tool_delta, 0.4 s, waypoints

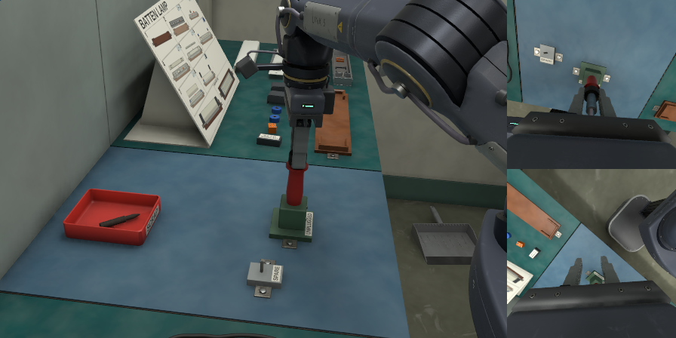R 255 292 889, 0 100 0, 62 0 -79, 35. L 85 388 750, 0 100 0, -2 0 100, 25. Base. Camera 524, 2 48 88, 100 -4 0

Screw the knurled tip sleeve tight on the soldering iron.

R500500500500500500500 L499500500500500603511 B500500500
